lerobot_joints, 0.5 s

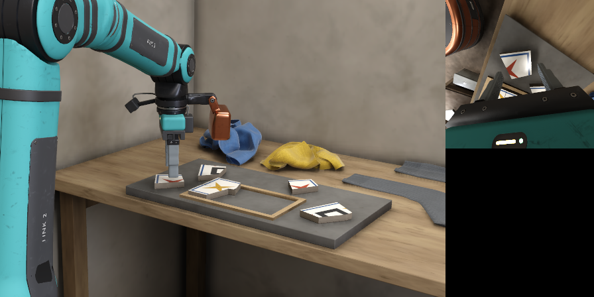R joints -23 4 106 0 70 64, 632 242 61, 0 0 -100, 65 76 0, 72. Camera -461 -848 532, 73 63 -27, 66 -75 2
{"j1.pos": -23.0, "j2.pos": 3.9, "j3.pos": 105.8, "j4.pos": -0.2, "j5.pos": 69.9, "j6.pos": 63.6, "grip.pos": 66}

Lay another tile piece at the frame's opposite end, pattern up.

{"j1.pos": -22.9, "j2.pos": 4.3, "j3.pos": 106.9, "j4.pos": 0.0, "j5.pos": 68.6, "j6.pos": 63.5, "grip.pos": 66}
